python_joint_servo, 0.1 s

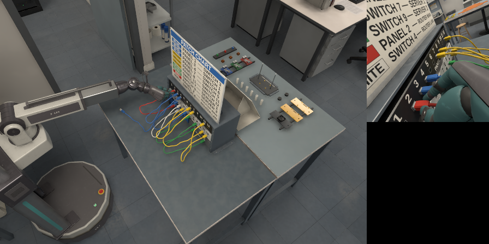R joints 22 86 170 -58 -36 140, 805 -392 208, 87 -22 -44, -25 -97 -2, 0, tips 13 43 120, 16 65 123, 7 32 70, -8 29 64, -17 31 56. Torso joints 704. Base. Camera 27 -1194 1400, 44 40 -80, 67 -74 0
arm.servo_j([0.378, 1.510, 0.170, -1.018, -0.633, 2.443])
arm.gripper.move(0.000)
arm.move_thumb(0.013, 0.043, 0.120)
arm.move_index(0.016, 0.065, 0.123)
arm.move_middle(0.007, 0.032, 0.070)
arm.move_ring(-0.008, 0.029, 0.064)
arm.move_little(-0.017, 0.031, 0.056)
torso.move(0.704)
base.move(0.000, 0.000, 0.000)

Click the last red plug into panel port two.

arm.servo_j([0.381, 1.508, 0.169, -1.016, -0.630, 2.436])
arm.move_thumb(0.021, 0.079, 0.095)
arm.move_index(0.025, 0.016, 0.096)
arm.move_ring(-0.008, 0.029, 0.063)
arm.move_little(-0.017, 0.031, 0.058)
